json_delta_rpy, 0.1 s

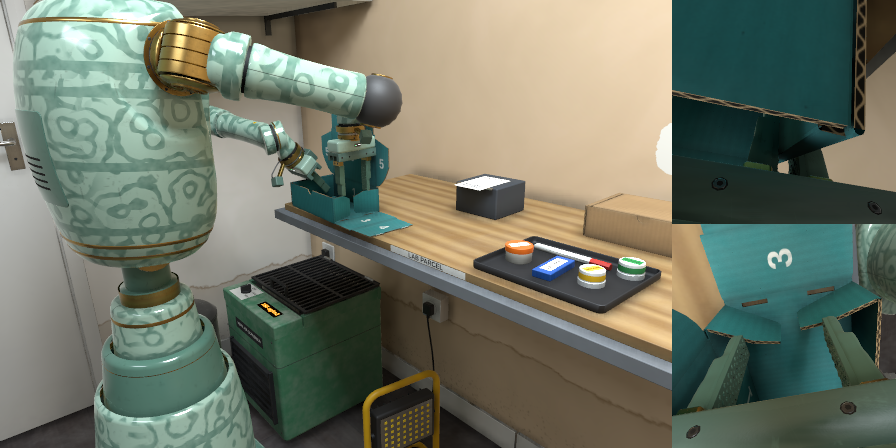R 474 -156 91, 0 -2 -100, -99 11 0, 63. L 527 29 53, 66 -9 -74, 15 99 1, 9. Base. Camera -337 -1040 396, 61 73 -31, 75 -66 -5

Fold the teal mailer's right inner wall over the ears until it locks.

{"right": {"position": {"x": -1.3, "y": -8.3, "z": 7.8}, "rotation": {"roll": 1.3, "pitch": 1.0, "yaw": -2.9}, "grip": 0.49}, "left": {"grip": 0.00}}
